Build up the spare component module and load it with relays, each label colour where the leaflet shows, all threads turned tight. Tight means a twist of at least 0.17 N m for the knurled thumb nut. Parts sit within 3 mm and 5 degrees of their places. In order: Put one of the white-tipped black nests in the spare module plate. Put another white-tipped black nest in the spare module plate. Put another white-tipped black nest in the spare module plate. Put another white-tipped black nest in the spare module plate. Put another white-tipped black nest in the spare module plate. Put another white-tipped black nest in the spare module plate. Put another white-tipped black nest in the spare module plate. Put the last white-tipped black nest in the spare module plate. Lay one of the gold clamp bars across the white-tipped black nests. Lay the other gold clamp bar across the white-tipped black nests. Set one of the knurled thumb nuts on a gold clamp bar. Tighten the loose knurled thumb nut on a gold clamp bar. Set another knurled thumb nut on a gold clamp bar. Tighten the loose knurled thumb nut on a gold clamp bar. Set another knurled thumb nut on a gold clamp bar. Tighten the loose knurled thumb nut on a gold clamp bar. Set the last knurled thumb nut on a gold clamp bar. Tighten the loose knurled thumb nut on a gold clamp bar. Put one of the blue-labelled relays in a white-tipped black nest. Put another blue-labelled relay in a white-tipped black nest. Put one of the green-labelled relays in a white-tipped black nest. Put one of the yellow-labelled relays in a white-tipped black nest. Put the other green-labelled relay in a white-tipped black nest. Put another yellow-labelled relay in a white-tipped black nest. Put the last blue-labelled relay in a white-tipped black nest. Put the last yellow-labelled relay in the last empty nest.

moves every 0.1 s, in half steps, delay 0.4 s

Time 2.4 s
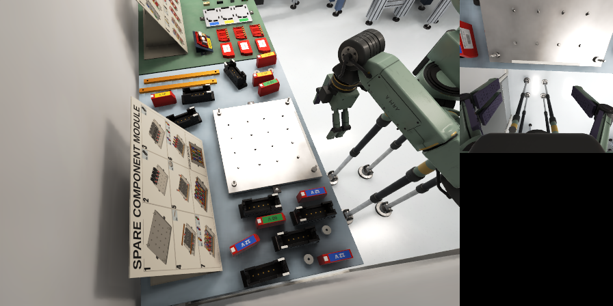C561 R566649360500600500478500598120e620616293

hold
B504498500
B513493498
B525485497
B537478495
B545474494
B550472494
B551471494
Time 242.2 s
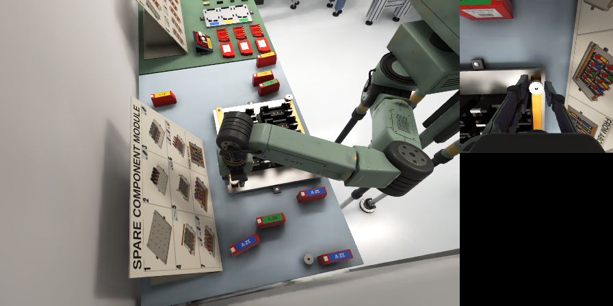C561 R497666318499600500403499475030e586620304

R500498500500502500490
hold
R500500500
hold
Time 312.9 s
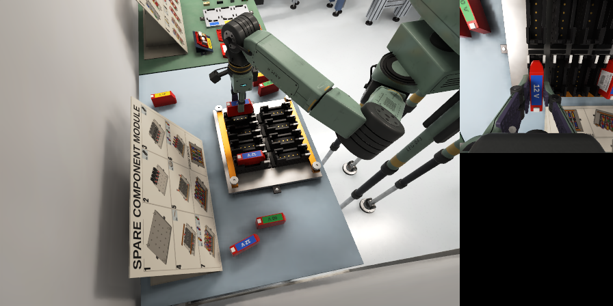C561 R503650377501600499518499402021e569607320

R500522500501502502500
R500530500
R501530498500500500500
R500530500
R502526501
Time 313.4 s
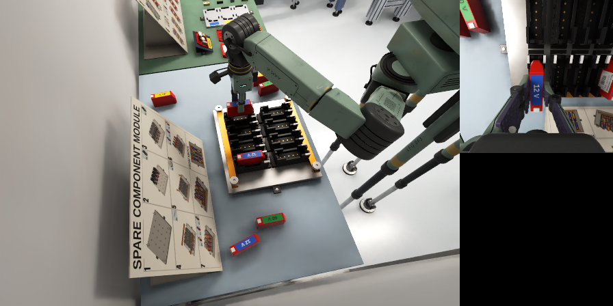C561 R503652377501600499518499402021e569607320

R502516501
hold
hold
R500504500500500500510
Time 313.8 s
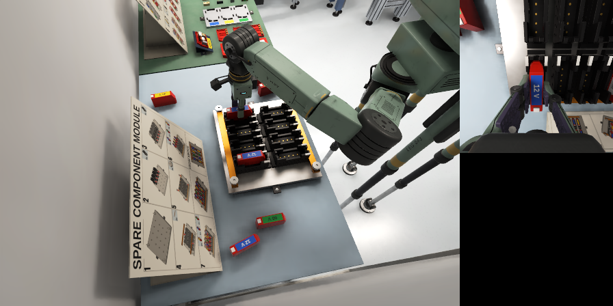C561 R503659377501600499517499401021e569610318

R501502498500500500508
hold
R500498500
hold
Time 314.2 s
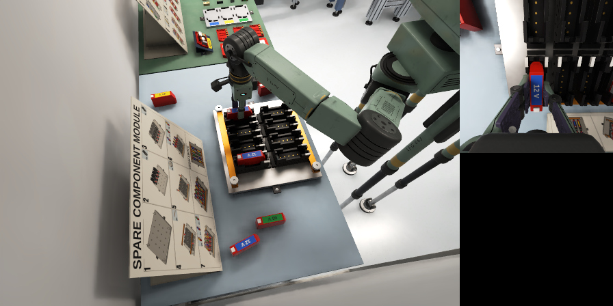C561 R503659377500600499517499401021e569611318

hold
hold
hold
R502466501500500500506
R506436508500498500500
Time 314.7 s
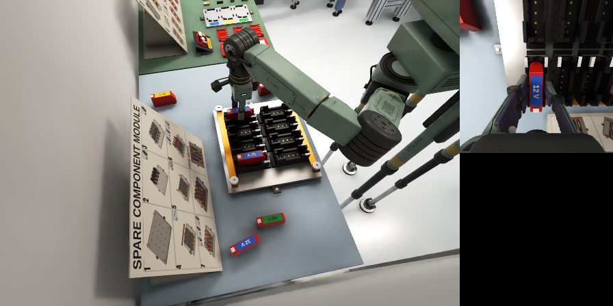C561 R503659377500600499517499401029e569611318

R525440535500494500500e497478516
R548464564500490500497e484502512
R562490585500488500500e481504513
R566510593500486500500e482494520
R569518598502486501500e468506524
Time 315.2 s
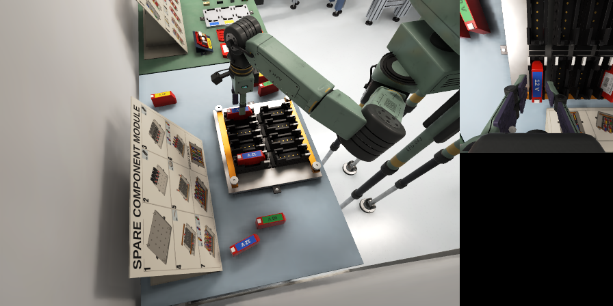C561 R504651379500600499518499402035e570608319

R570518596502486499500e460510528
R568524593502486499500e452518536
R562528585502488499500e455514539
R542540556502492499500e472510525
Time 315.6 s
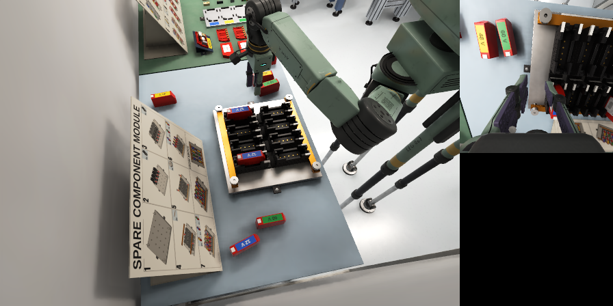C561 R518649397499600499528499404032e566607323

R519546527e486510511
R508532509501498498500e493510502
Re496506499
hold
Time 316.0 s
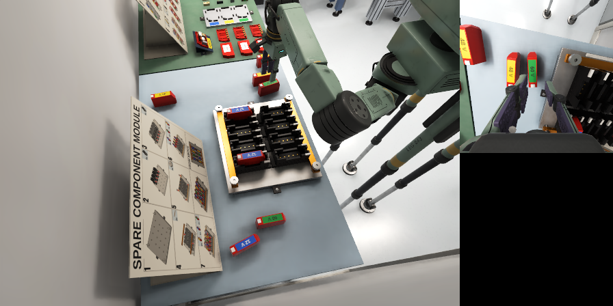C561 R531655416499600500537500407032e557609330

hold
hold
R498522501
R498542501
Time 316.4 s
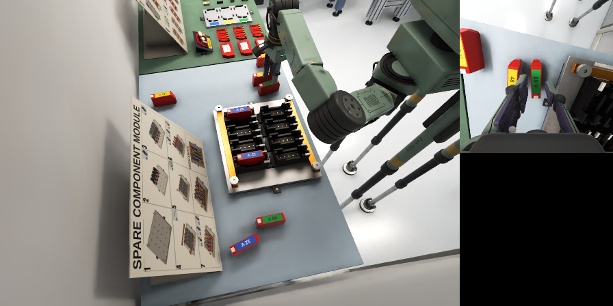C561 R533660418500600500538500408032e555610332

R498546501
R500538500
R500524500
hold
hold
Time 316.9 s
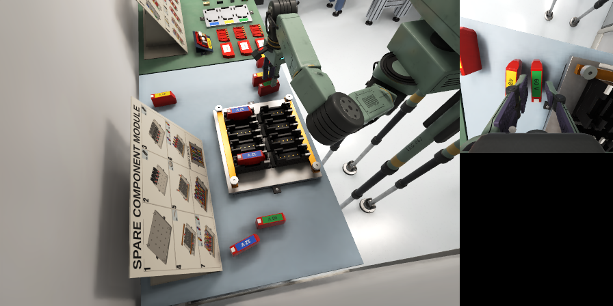C561 R533664418500600500538500408032e554612331

R500498500501500502480
hold
R500500500500500500500
hold
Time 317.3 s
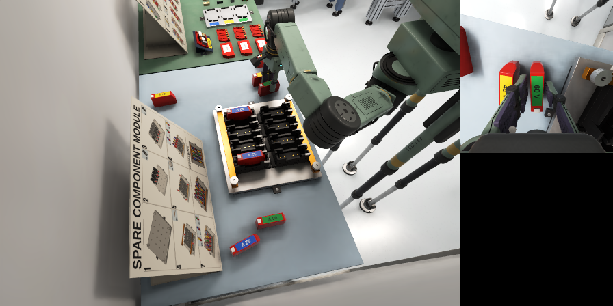C561 R533671419500600500538500407032e553614331

hold
hold
hold
hold
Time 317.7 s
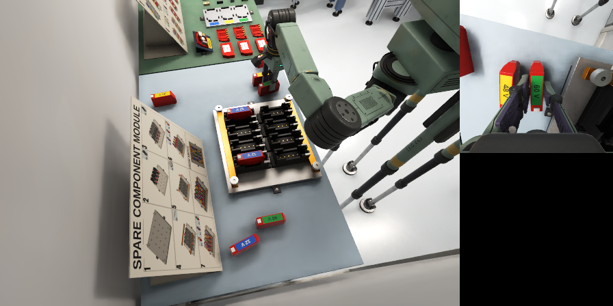C561 R533670419499600500538501407022e554614330

hold
hold
R500466500
R501430498
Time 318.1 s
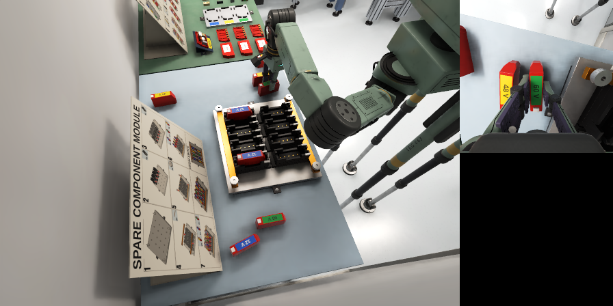C561 R533670419499600500538500407021e554614331

R499408496e512470508
R495406488500502500500
R483424453498504499500
R469448414498508499500
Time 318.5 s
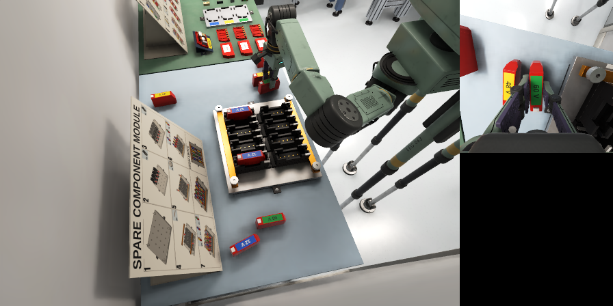C561 R533665419499600500538501407021e554613331

R461470391501510498500
R458482381500510500500
R456488381498510499500
R456488381498510499500e552506457
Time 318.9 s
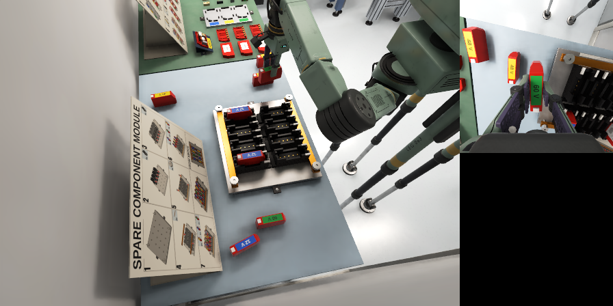C561 R530647411499600500536501407021e559607330

R456488381498510501500e553500463
R457486379498510501500e554488472
R455488376498510501500e546490478
R457492383498510501500e532500482
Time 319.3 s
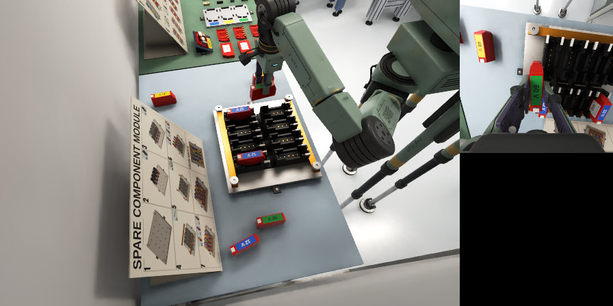C561 R521643386500600501528501404021e568614317

R467516409498508501500e527498487
R479540444e524500488
R489546474498502501500e516510488
R497542491
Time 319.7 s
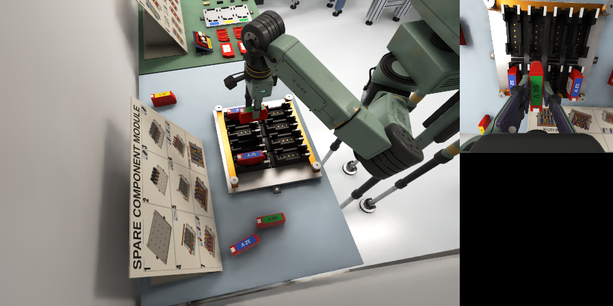C561 R512640359500600501521501402021e579613311

R501526498500500500500
hold
hold
hold
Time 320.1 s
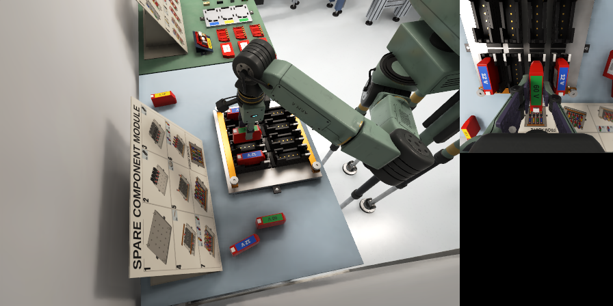C561 R508648349500600500518500402021e583614308

hold
R499510502
R499522502
R500530500
R500530500
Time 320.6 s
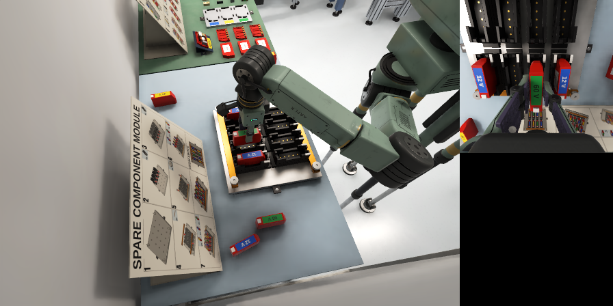C561 R508650348500600500518500402021e584615307

R502530501
R502526501
R502516499
hold
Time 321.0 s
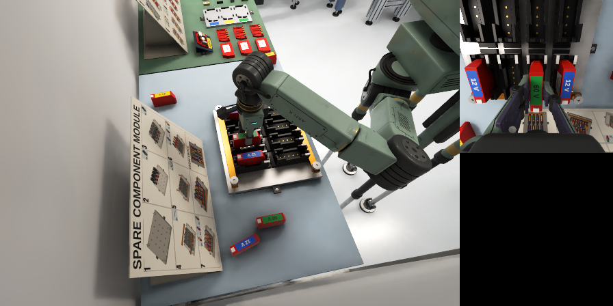C561 R508655349500600500518500402021e584617306

hold
R500502500498502499510
R500500500498500499508
hold
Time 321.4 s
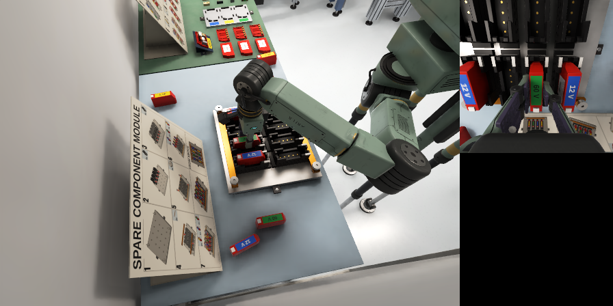C561 R508659349500600500518500402021e585620305

hold
hold
hold
hold
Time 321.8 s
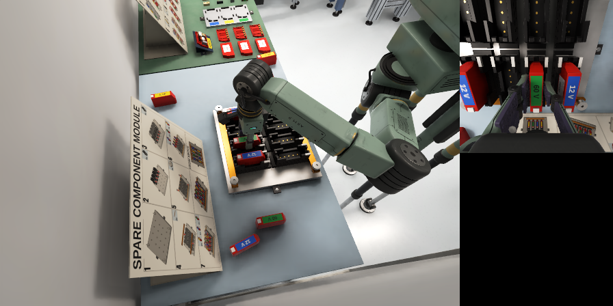C561 R508659349500600500518500402029e584620305

R501464502500502500506
R503434511
R512440550500498500500
R522466588501498498497
R525488612501498498500
R528504617
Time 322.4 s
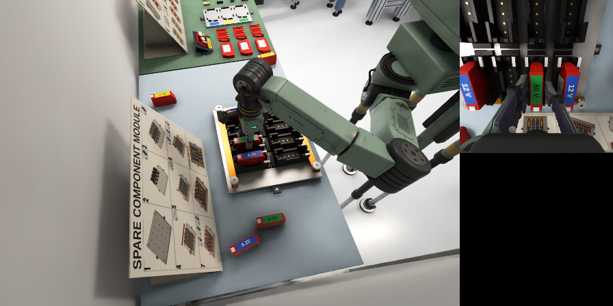C561 R508656349500600500518500402030e584618306

R529510619500498500500
R532512626502496501500e455480541
R532512626e435504543
R529512621502498501500e429510550
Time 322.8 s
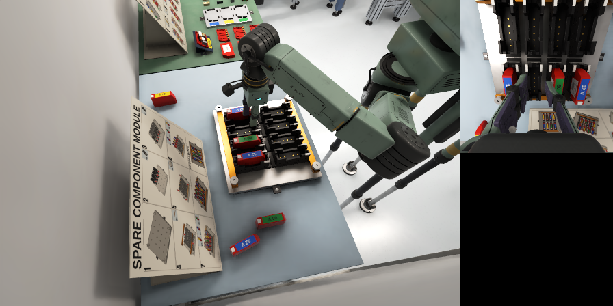C561 R512647366500600500519500402032e580610311

R530512624e427506562
R531512622501498498500e425512570
R528514617502496499500e434504576
R524520609e441510574
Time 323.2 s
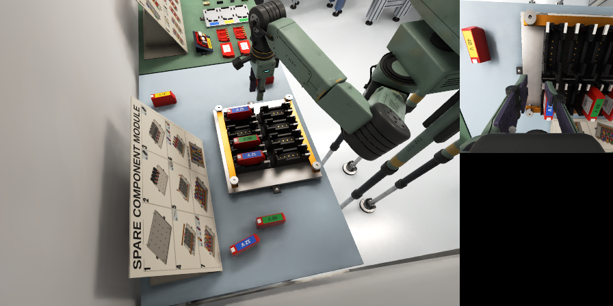C561 R519650392500600499521499402032e569607320

R519534577e449530554
R509546540e467536526
R502532513e488520505
R501512502e496508499
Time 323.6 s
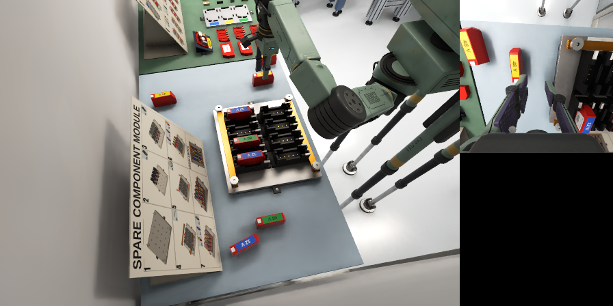C561 R525653419500600499523499403032e553608335

hold
hold
hold
hold
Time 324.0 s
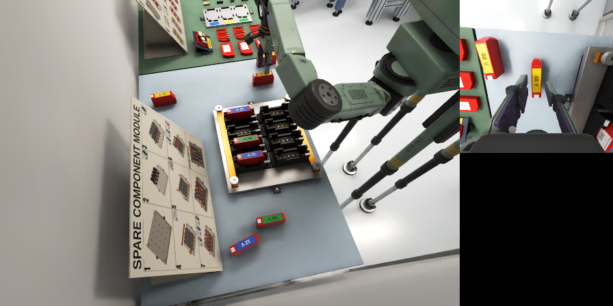C561 R528660430500600500523500403032e546613343

R499520498
R499542498498498501500
R499548498
R500538500500500500500
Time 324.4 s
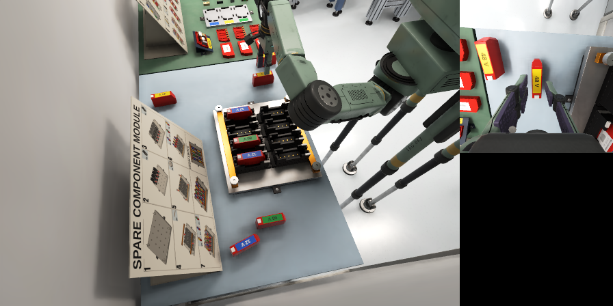C561 R528660430500600500523500403032e546614343

R500524500
hold
hold
R500498500500500500481
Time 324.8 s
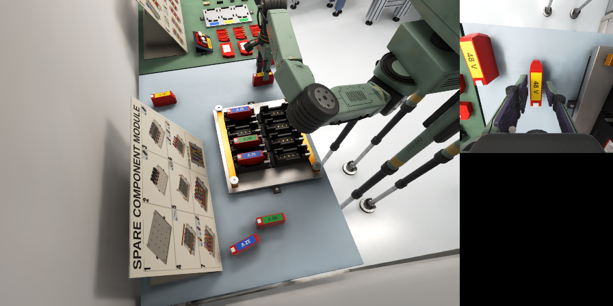C561 R528668430500600499524499403032e545616342

hold
R500500500
hold
hold
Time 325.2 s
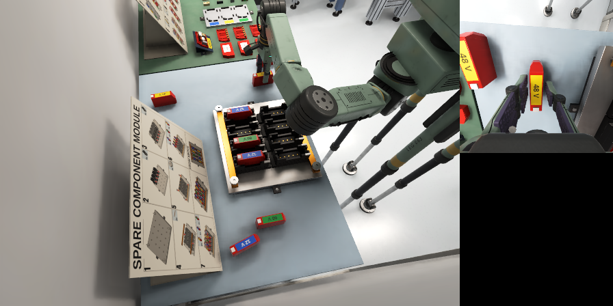C561 R528670430500600499524500403032e545617342

hold
hold
hold
hold
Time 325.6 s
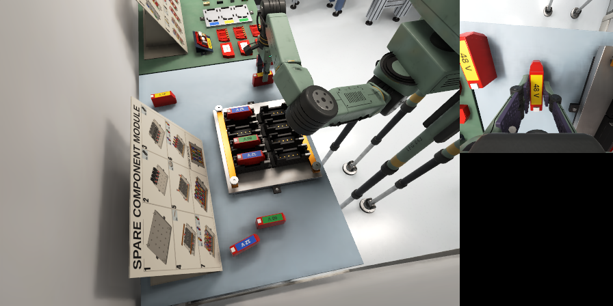C561 R528670430500600499524500403021e545617342

hold
R499466496
R494436484
R483430451500502500500
R474442419e534500448
R465450400500502500500
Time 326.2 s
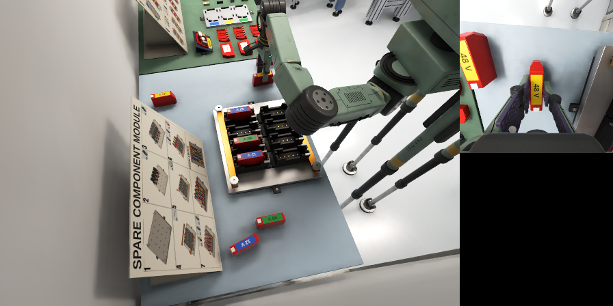C561 R528670430500600499524499403021e545617342

R464458396
R463460393498502499500
R465464394498504499500
R463462393e556482458
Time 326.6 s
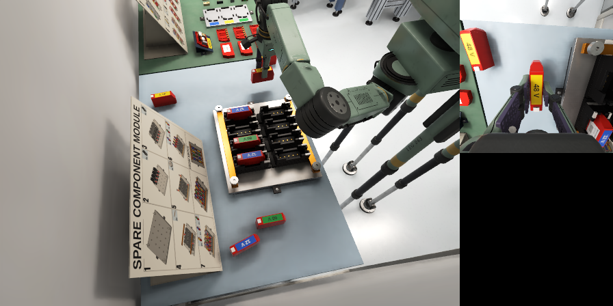C561 R524656420500600500523500403021e550614335

R463460391e554476466
R463460391498502501500
R464466396
R468488409500502500500e535488481
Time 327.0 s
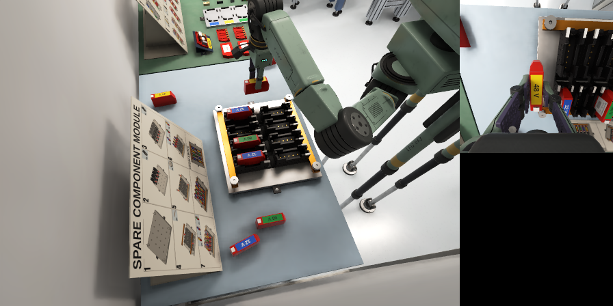C561 R517648397500600500521500402021e560616323

R477510431e532488484
R487528461
R494542484
R499544498
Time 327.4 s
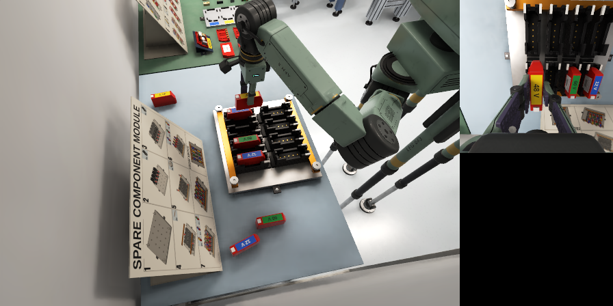C561 R509639373500600500519500402021e570613316

R499536502
R499522502
R500508500
hold
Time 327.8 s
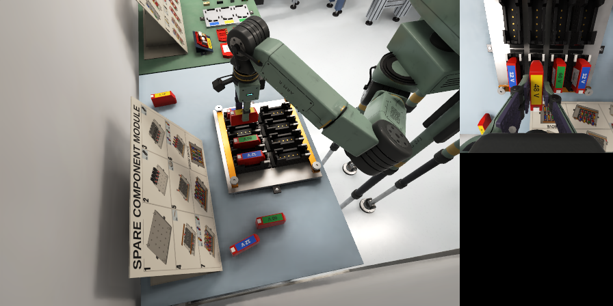C561 R505645363500600500519500402021e574614313

hold
hold
R498510499498502499500
R498522501498504499500
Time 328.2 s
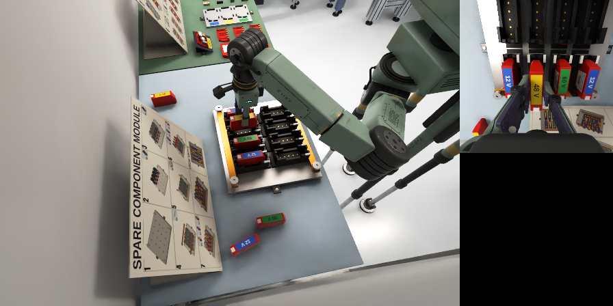C561 R505650363500600500519500402021e575616311

R498528501
R500530500
R502532501
R502528501
R502516501
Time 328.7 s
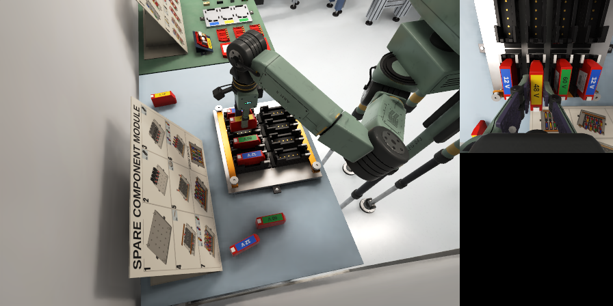C561 R505652363500600499517499402021e574617311

hold
hold
R500502500500500500510
R500500500500500500508
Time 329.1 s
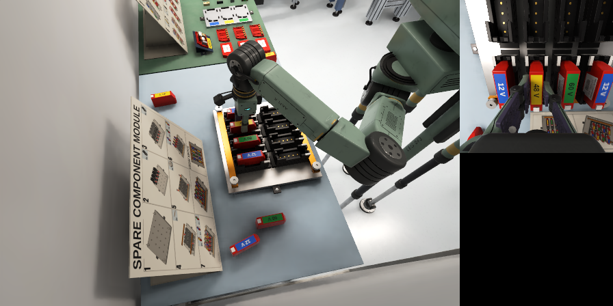C561 R505659363500600499517499401021e574620310

hold
hold
hold
hold
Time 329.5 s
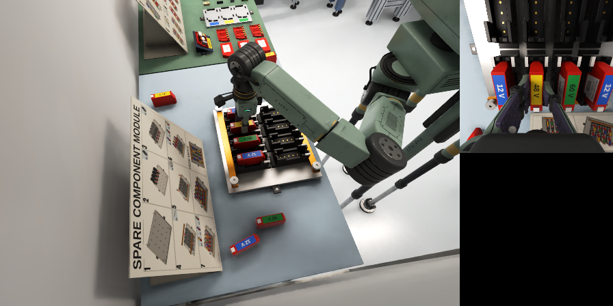C561 R505659363500600499517499401024e575620310

hold
R501468498500500500506
R500440492
R509440461
R518460426
R525484401500500500497e567488472
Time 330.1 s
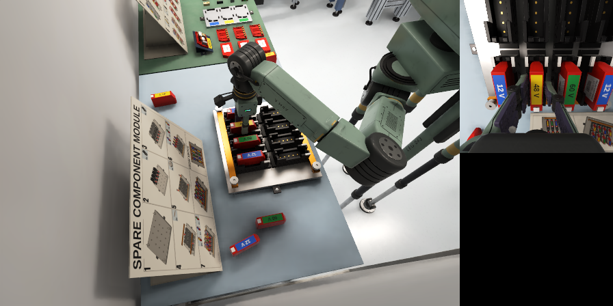C561 R505659363500600499517499401029e575620310

R528502390e576494468
R527510389500498500500e567508470
R528514385
R527512389e561498483
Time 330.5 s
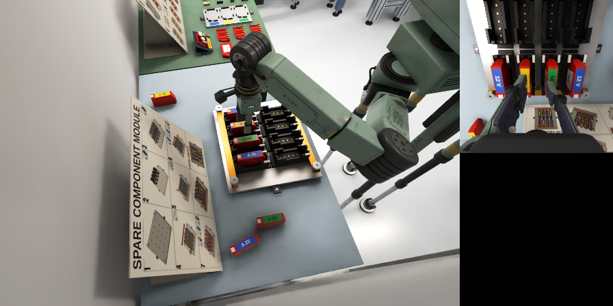C561 R507648354500600499517499401035e579616309

R527512387e562490489
R528510390
R528512385
R526518391
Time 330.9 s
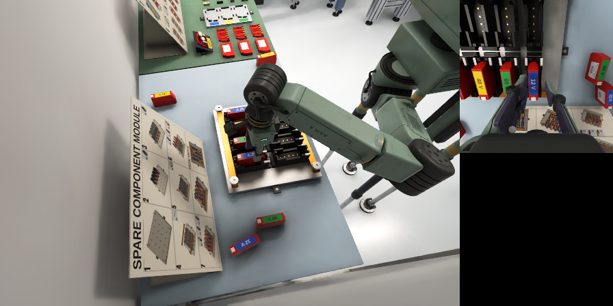C561 R514649330500600500518500402032e595617302

R524524405
R515536434
R508542467e514508496
R503530490
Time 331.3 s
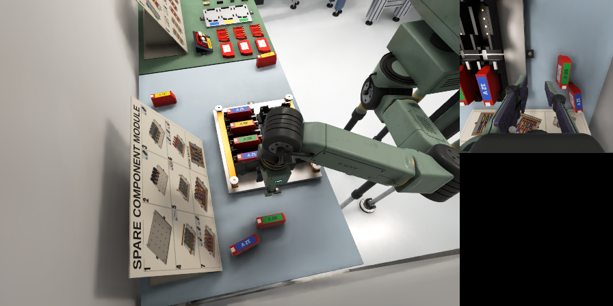C561 R520652305500600500518500402032e606618300

R500510500
hold
hold
hold
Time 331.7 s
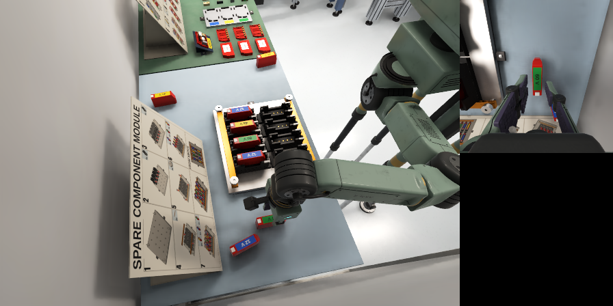C561 R524659290500600500518500402032e611621298

R500520500500498500500
R500542500
R500548500
R500538500
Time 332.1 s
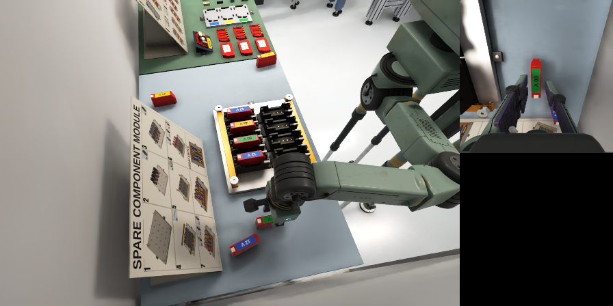C561 R524660290500600499518499402032e611621298

R500522500
hold
hold
R500500500502500501481
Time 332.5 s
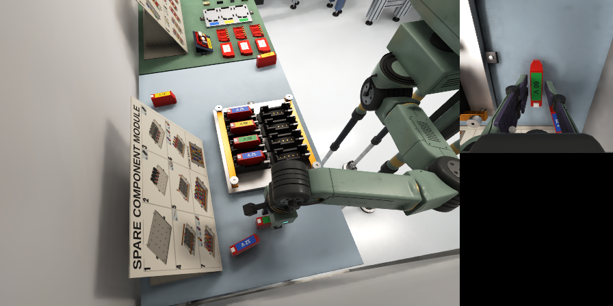C561 R523668290500600499519499402032e612625297

hold
hold
hold
hold
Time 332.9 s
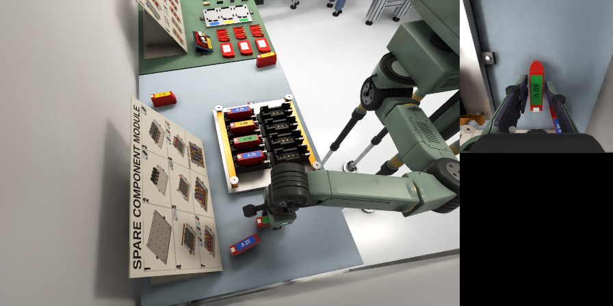C561 R523670290500600500519500402032e612626296

hold
hold
hold
hold
